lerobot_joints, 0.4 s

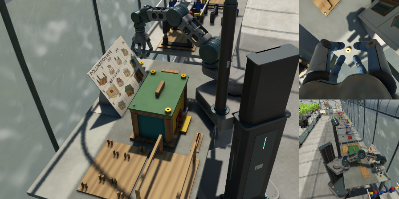R joints -23 -9 49 61 -1 70 -25, 636 331 81, -1 0 -100, 54 84 -1, 42, tips 0 -31 158, 30 0 158, 0 30 158, -30 0 158. Torso joints 586. Base. Camera -1004 783 1061, 75 -22 -62, -33 -94 -7
{"j1.pos": -22.8, "j2.pos": -9.2, "j3.pos": 48.9, "j4.pos": 61.2, "j5.pos": -0.9, "j6.pos": 70.5, "j7.pos": -24.6, "grip.pos": 26, "thumb_x.pos": 0.0, "thumb_y.pos": -30.7, "thumb_z.pos": 157.8, "index_x.pos": 30.5, "index_y.pos": 0.0, "index_z.pos": 157.7, "middle_x.pos": 0.0, "middle_y.pos": 30.2, "middle_z.pos": 157.6, "ring_x.pos": -30.3, "ring_y.pos": 0.0, "ring_z.pos": 157.8, "t1.pos": 586.2, "forward.pos": 0.0, "left.pos": 0.0, "turn_left.pos": 0.0}

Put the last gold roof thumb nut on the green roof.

{"j1.pos": -23.9, "j2.pos": -6.2, "j3.pos": 63.0, "j4.pos": 44.6, "j5.pos": 0.1, "j6.pos": 72.4, "j7.pos": -28.7, "grip.pos": 26, "thumb_x.pos": 0.0, "thumb_y.pos": -30.8, "thumb_z.pos": 157.8, "index_x.pos": 29.7, "index_y.pos": 0.0, "index_z.pos": 157.6, "middle_x.pos": 0.0, "middle_y.pos": 30.3, "middle_z.pos": 157.5, "ring_x.pos": -29.9, "ring_y.pos": 0.0, "ring_z.pos": 157.8, "t1.pos": 586.4, "forward.pos": 0.0, "left.pos": 0.0, "turn_left.pos": 0.0}
